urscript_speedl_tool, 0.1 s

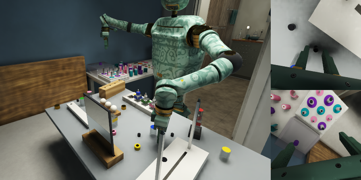R -240 219 1396, 1 100 0, 8 0 -100, 110. L 116 445 524, 0 100 -1, -34 -1 -94, 32. Base. Camera 1275, 1 41 91, 100 -2 0

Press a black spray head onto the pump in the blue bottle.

speedl(in_tool([0.000, 0.000, 0.000, 0.00, 0.00, 0.00]), a=5) # right
rq_move(0) # right
speedl(in_tool([0.002, -0.002, 0.031, 0.00, 0.00, 0.00]), a=5) # left
rq_move(181) # left
set_base([0.000, 0.000, 0.00])
